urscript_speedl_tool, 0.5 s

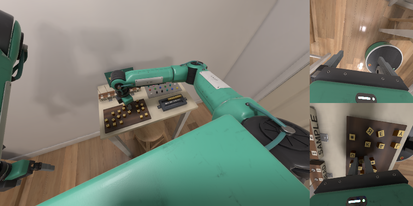R -162 524 364, 0 100 0, 62 0 -79, 20. L -502 528 15, 0 100 0, 91 0 41, 110. Base. Head -24 53. Camera 561, 0 80 60, 100 0 0

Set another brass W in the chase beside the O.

speedl(in_tool([0.001, 0.001, 0.005, 0.01, 0.01, 0.02]), a=5) # right
rq_move(255) # right
speedl(in_tool([0.000, 0.000, 0.000, 0.00, 0.00, 0.00]), a=5) # left
rq_move(0) # left
set_base([0.000, 0.000, 0.000])
set_head([0.00, 0.00])
